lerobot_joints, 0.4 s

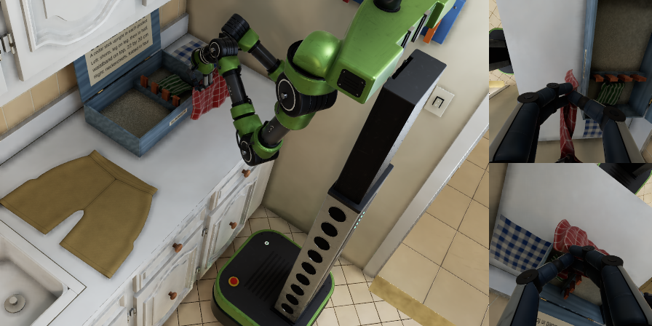R joints -18 15 107 139 101 53, 553 -151 260, 3 -5 -100, -62 78 -5, 0, tips 0 -4 142, 12 7 145, -12 7 145. L joints -27 13 109 -17 -81 -159, 552 25 257, 7 0 -100, 100 -3 7, 0, tips 0 4 141, 12 -5 144, -12 -8 145. Torso joints 817. Base. Camera -259 1169 1539, 28 -58 -77, -79 -59 15
{"right_j1.pos": -17.8, "right_j2.pos": 14.9, "right_j3.pos": 107.3, "right_j4.pos": 139.2, "right_j5.pos": 100.9, "right_j6.pos": 53.5, "right_grip.pos": 0, "right_thumb_x.pos": 0.0, "right_thumb_y.pos": -3.7, "right_thumb_z.pos": 141.5, "right_index_x.pos": 11.5, "right_index_y.pos": 6.6, "right_index_z.pos": 145.2, "right_middle_x.pos": -11.5, "right_middle_y.pos": 6.7, "right_middle_z.pos": 145.3, "left_j1.pos": -26.6, "left_j2.pos": 12.9, "left_j3.pos": 109.3, "left_j4.pos": -17.2, "left_j5.pos": -81.3, "left_j6.pos": -159.0, "left_grip.pos": 0, "left_thumb_x.pos": 0.0, "left_thumb_y.pos": 4.3, "left_thumb_z.pos": 141.2, "left_index_x.pos": 11.5, "left_index_y.pos": -5.2, "left_index_z.pos": 143.7, "left_middle_x.pos": -11.5, "left_middle_y.pos": -8.0, "left_middle_z.pos": 145.0, "t1.pos": 816.5, "forward.pos": 0.0, "left.pos": 0.0, "turn_left.pos": 0.0}

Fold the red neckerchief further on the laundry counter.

{"right_j1.pos": -16.9, "right_j2.pos": 17.5, "right_j3.pos": 101.9, "right_j4.pos": 140.2, "right_j5.pos": 98.3, "right_j6.pos": 55.0, "right_grip.pos": 0, "right_thumb_x.pos": 0.0, "right_thumb_y.pos": 9.7, "right_thumb_z.pos": 134.4, "right_index_x.pos": 11.5, "right_index_y.pos": -8.2, "right_index_z.pos": 138.0, "right_middle_x.pos": -11.5, "right_middle_y.pos": -7.6, "right_middle_z.pos": 138.2, "left_j1.pos": -25.5, "left_j2.pos": 14.8, "left_j3.pos": 103.8, "left_j4.pos": -17.7, "left_j5.pos": -77.9, "left_j6.pos": -157.6, "left_grip.pos": 0, "left_thumb_x.pos": 0.0, "left_thumb_y.pos": -8.3, "left_thumb_z.pos": 134.7, "left_index_x.pos": 11.5, "left_index_y.pos": 5.7, "left_index_z.pos": 138.5, "left_middle_x.pos": -11.5, "left_middle_y.pos": 5.1, "left_middle_z.pos": 138.5, "t1.pos": 816.5, "forward.pos": 0.0, "left.pos": 0.0, "turn_left.pos": 0.0}
